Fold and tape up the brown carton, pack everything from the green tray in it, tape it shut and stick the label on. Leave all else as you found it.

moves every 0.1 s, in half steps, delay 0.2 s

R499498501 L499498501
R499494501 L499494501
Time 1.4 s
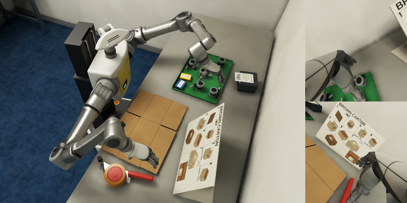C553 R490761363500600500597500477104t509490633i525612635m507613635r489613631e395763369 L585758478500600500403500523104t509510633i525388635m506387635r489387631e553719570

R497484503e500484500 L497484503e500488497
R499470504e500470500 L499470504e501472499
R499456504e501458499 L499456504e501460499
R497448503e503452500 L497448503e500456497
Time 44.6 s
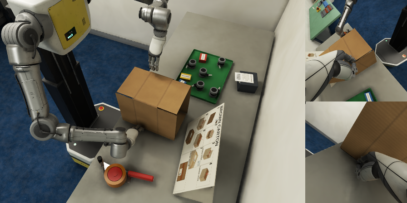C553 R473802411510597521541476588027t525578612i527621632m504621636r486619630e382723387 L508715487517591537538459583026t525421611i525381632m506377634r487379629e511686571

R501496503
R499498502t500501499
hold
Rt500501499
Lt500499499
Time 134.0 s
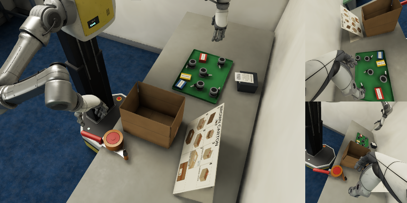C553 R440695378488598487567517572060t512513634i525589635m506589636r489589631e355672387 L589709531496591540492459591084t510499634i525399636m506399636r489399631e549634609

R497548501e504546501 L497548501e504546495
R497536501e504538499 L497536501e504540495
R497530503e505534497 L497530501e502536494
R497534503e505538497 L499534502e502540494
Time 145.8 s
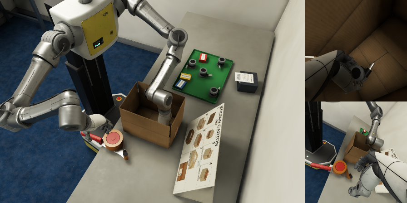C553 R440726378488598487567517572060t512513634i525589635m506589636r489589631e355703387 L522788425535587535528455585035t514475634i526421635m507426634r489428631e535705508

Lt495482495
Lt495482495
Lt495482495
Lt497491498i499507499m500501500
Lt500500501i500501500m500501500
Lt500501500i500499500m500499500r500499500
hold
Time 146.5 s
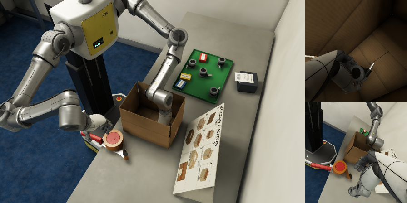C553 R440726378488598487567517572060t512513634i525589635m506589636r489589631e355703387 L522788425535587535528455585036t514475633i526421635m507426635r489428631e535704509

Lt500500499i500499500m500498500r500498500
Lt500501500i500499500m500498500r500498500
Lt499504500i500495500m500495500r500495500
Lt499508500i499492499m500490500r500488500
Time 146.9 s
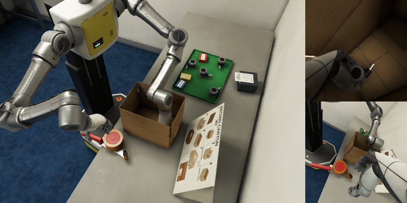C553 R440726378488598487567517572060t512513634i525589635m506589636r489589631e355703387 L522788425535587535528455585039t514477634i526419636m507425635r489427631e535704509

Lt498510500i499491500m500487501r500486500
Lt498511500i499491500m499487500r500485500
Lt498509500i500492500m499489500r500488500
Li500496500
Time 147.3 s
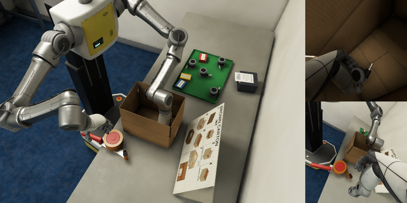C553 R440726378488598487567517572060t512513634i525589635m506589636r489589631e355703387 L522788425535587535528455585056t513485634i525411635m507415635r489415631e535704509

Li500498500
hold
hold
L498496502
L498494502
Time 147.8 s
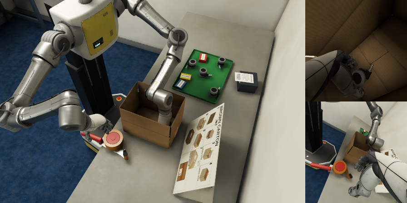C553 R440726378488598487567517572060t512513634i525589635m506589636r489589631e355703387 L522788425535587535528455585074t511494634i525404635m506404635r489404631e535704508

L498492502
L501478504
L501454504
L501426504
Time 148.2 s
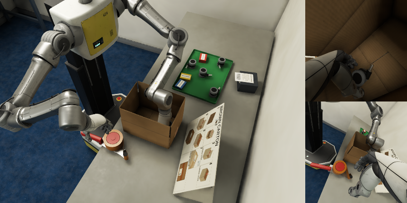C553 R440726378488598487567517572060t512513634i525589635m506589636r489589631e355703387 L522787425535587535528455585074t511494634i525404635m506404635r489403631e535704508

L501404504
L498386502e518428498
L498374502
L497368507502502502500
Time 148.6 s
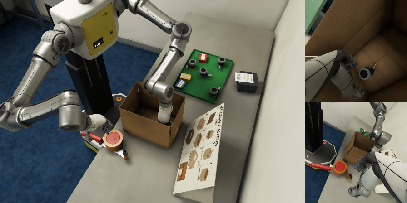C553 R440726378488598487567517572060t512513634i525589635m506589636r489589631e355703387 L522770425535587534528455585074t511494634i525404635m506404635r489403631e539696510

L493370516502508502500
L489378539502514500500
L486396570500520500500
L493416597500524502500
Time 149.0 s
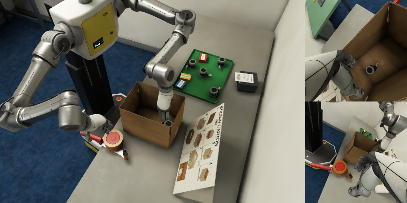C553 R440726378488598487567517572060t512513634i525589635m506589636r489589631e355703387 L521742427537587533532455584075t511494634i525404635m506404635r489403631e543679511

L511438614502526502500e543454591
L532456620502528500500
L549470621502530502500
L562482618504530501500
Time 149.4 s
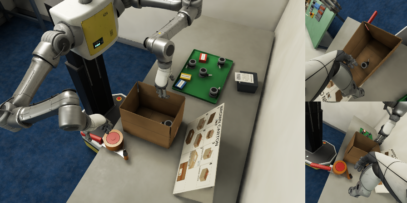C553 R440726378488598487567517572060t512513634i525589635m506589636r489589631e355703387 L522725447543587524547456577075t511494634i525404635m506404635r489403631e552667528

L572492614504532501500
L577498609502532502500
L579504609502532500500
L583510608502534500500
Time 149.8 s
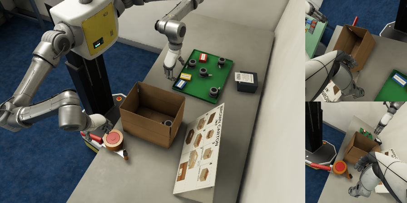C553 R440726378488598487567517572060t512513634i525589635m506589636r489589631e355703387 L536722471547587514564455563075t511494634i525404635m506404635r489403631e559664556

L584518605502534502500e484494615
L586528601502532502500e479492600
L585536599502532500500e477502588
L580544596502530498500e477512576
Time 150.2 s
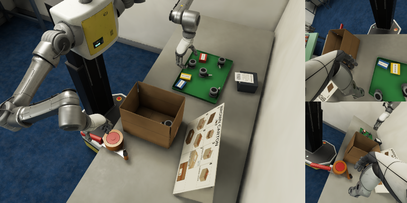C553 R440726378488598487567517572060t512513634i525589635m506589636r489589631e355703387 L551724491549587503576455547075t511494634i525404635m506404635r489403631e558663584

L578554593500530498500e477512566
L573568587500528500500
L565580579502526500500
L557592570502524500500
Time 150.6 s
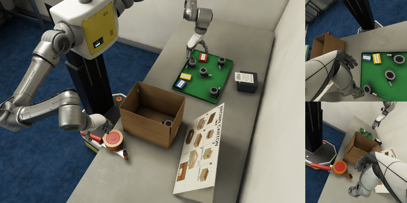C553 R440726378488598487567517572060t512513634i525589635m506589636r489589631e355703387 L571736513548587490586455525075t511494634i525404635m506404635r489403631e552664603

L549602562500522498500
L538610549500516498500
L526618538e506554489
L515594522502502498500e507544484
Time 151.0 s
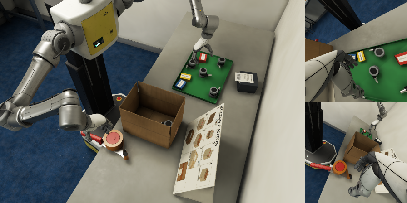C553 R440726378488598487567517572060t512513634i525589635m506589636r489589631e355703387 L584757527546587482589455510075t511494634i525404635m506404635r489403631e549671609

L504544507e503522493
Le503508493
L496496501
hold
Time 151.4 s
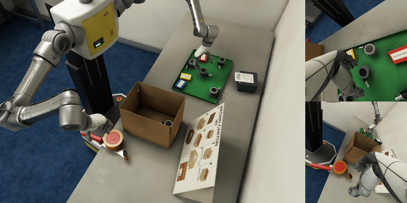C553 R441726378488598487567518572060t512513634i525589635m506589636r489589631e355703387 L587773531546587482589455508075t511494634i525404635m506404635r489403631e550679608

L498518500
L500548500
L500564500
L498558500
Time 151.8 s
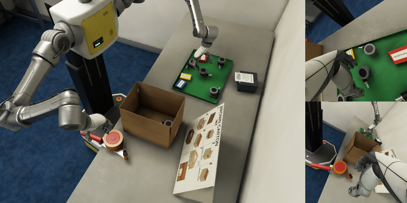C553 R440726378488598487567517572060t512513634i525589635m506589636r489589631e355703387 L587776531546587482589455508075t511494634i525404635m506404635r489403631e550680608

L496548501
L496538501
L496526503
hold
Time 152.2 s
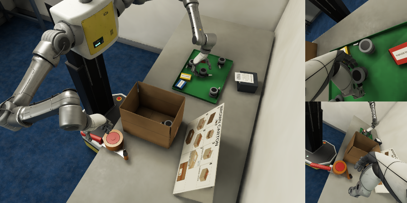C553 R441726378488598487567518572060t512513634i525589635m506589636r489589631e355703387 L587789531546587482589455508075t511494634i525404635m506404635r489403631e551688605

L500500500
hold
hold
hold
hold
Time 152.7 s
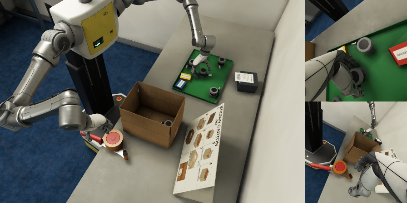C553 R440726378488598487567518572060t512513634i525589635m506589636r489589631e355703387 L587791531546587482589455508074t511494634i525404635m506404635r489403631e551690604

L498498500i499500500
hold
L498500500
hold
Li501500500
Lt500497500i501501500m500502500r500502500
Lt501494500i501505500m500505500r500505500
Lt501491500i500508500m500508500r500508500
L498498500t502490500i500510500m500510500r500510500
Lt502489500i500510500m500511500r500511500
Lt500499500m500511500r500511500
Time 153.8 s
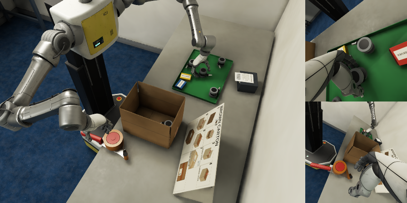C553 R440726378488598487567518572060t512513634i525589635m506589636r489589631e355703387 L587791531546587482589455508064t512489634i525409635m506409635r489409631e551690604

Lt500503500i499499500m500511500r500511500
Lt500495500i499502500m500499500r500501500
Lt501483498i499506499m500498499
Lt502474496i499512498m500500498
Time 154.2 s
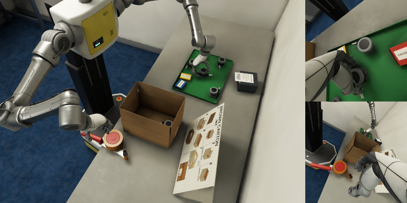C553 R440726378488598487567517572060t512513634i525589635m506589636r489589631e355703387 L586791531546587482589455508054t512487634i525415636m506420636r489423631e551690604

L498496502t502478496m500505498
L498476502t501481497i499516498m500509499r500501500
L498454500t501482497r500503500e503472504
L498430498t501483497i499514498m500507499r500505500e503458505
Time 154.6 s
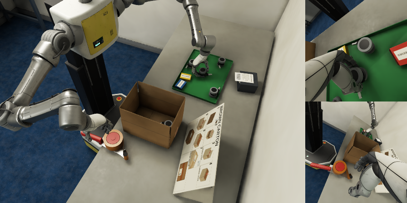C553 R440726378488598487567518572060t512513634i525589635m506589636r489589631e355703387 L586791531546587482589455508047t514479633i525415635m506418635r489420631e551690604

L494412489t501482496m500508499r500506500
L479402467500504500500t501481495r500505500
L468400443500508500500t501481495i500510498
L456410425500510500500t501480495
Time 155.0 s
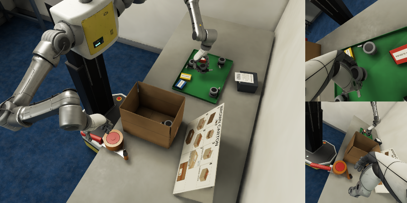C553 R441726378488598487567518572060t512513634i525589635m506589636r489589631e355703387 L586777530546587482589455508035t515474633i524423635m506423635r489425631e551682607

L450422412500512500500t501481495
L449430406500514502500t501481495m500508498e524486438
Re504498497 L446436405498516502500t501480495e524486428
L442442406498516500500t501480495e523490422
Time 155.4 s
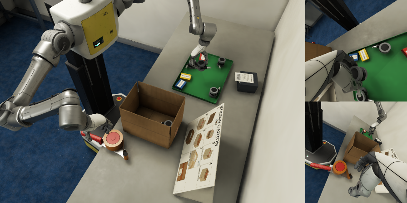C553 R440726378488598487567518572060t512513634i525589635m506589636r489589631e355703387 L577758514545587478589454502035t515474634i525424635m507423635r489428631e553676601

L442444404500516500500t501480495
L442444404500516500500t501481495
L440450402500518500500t501480495
L440452402498518500500t501480495
